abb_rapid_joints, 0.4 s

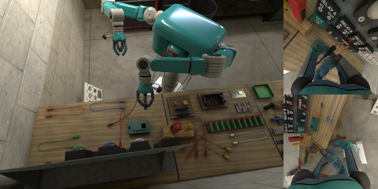R joints 51 81 -17 133 -84 75 44, 400 -241 1129, 45 44 -78, -78 -22 -58, 0, tips 0 22 80, 15 0 123, 0 -7 98, -15 0 123. L joints 123 27 -100 72 -92 91 106, 578 100 1157, 50 44 -74, 56 48 67, 0, tips 0 -22 80, 15 0 125, 0 8 97, -6 0 120. Torso joints 443. Base. Camera 797 249 1860, -33 -26 -91, -64 77 1
T_ROB_R: MoveAbsJ [50.9,81.3,-16.8,132.6,-83.7,75.2,44.5], vmax, fine, tool0;
T_ROB_R: g_MoveTo 0.0;
T_ROB_R: Set_thumb [0.0,22.2,80.0];
T_ROB_R: Set_index [15.2,0.0,122.8];
T_ROB_R: Set_middle [0.0,-7.4,98.3];
T_ROB_R: Set_ring [-14.8,0.0,123.0];
T_ROB_L: MoveAbsJ [122.8,26.9,-100.2,72.5,-91.9,91.0,105.6], vmax, fine, tool0;
T_ROB_L: g_MoveTo 0.0;
T_ROB_L: Set_thumb [0.0,-22.0,79.8];
T_ROB_L: Set_index [15.3,0.0,124.6];
T_ROB_L: Set_middle [0.0,7.7,97.5];
T_ROB_L: Set_ring [-5.7,0.0,120.2];
Set_torso [442.8];
Set_base [0.0,0.0,0.0];

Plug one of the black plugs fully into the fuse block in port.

T_ROB_R: Set_thumb [0.0,23.6,85.4];
T_ROB_R: Set_index [15.3,0.0,122.4];
T_ROB_R: Set_middle [0.0,-17.3,87.3];
T_ROB_R: Set_ring [-14.7,0.0,123.0];
T_ROB_L: Set_thumb [0.0,-23.4,85.1];
T_ROB_L: Set_index [0.8,0.0,118.0];
T_ROB_L: Set_middle [0.0,16.4,87.2];
T_ROB_L: Set_ring [8.7,0.0,110.5];
